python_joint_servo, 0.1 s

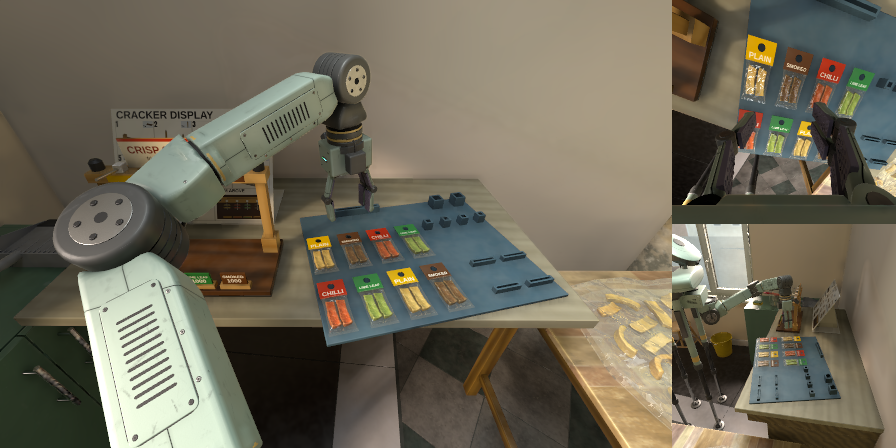R joints -23 109 73 86 70 102 -76, 705 -228 168, 2 -9 -100, 12 -99 9, 70. Torso joints 607. Base. Head -20 36. Camera 238 -30 492, 76 -28 -59, -34 -94 0
arm.servo_j([-0.397, 1.907, 1.270, 1.503, 1.225, 1.788, -1.330])
arm.gripper.move(0.070)
torso.move(0.607)
base.move(0.000, 0.000, 0.000)
head.move(-0.349, 0.628)

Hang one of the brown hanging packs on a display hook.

arm.servo_j([-0.330, 1.863, 1.340, 1.477, 1.284, 1.775, -1.187])
head.move(-0.352, 0.628)
